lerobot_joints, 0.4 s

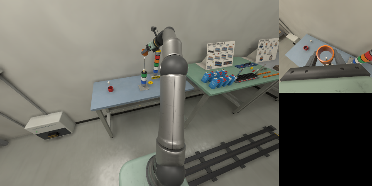R joints 16 35 -10 55 52 68 111, 745 -125 1118, 63 44 -64, 57 -82 0, 53. Torso joints 380. Base. Camera 12 128 1396, 70 -20 -69, -27 -96 0
{"j1.pos": 16.2, "j2.pos": 35.0, "j3.pos": -10.5, "j4.pos": 54.8, "j5.pos": 51.7, "j6.pos": 67.6, "j7.pos": 111.1, "grip.pos": 48, "t1.pos": 379.8, "forward.pos": 0.0, "left.pos": 0.0, "turn_left.pos": 0.0}

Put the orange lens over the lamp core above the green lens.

{"j1.pos": 16.2, "j2.pos": 34.6, "j3.pos": -10.0, "j4.pos": 58.0, "j5.pos": 52.3, "j6.pos": 65.7, "j7.pos": 109.0, "grip.pos": 39, "t1.pos": 379.8, "forward.pos": 0.0, "left.pos": 0.0, "turn_left.pos": 0.0}
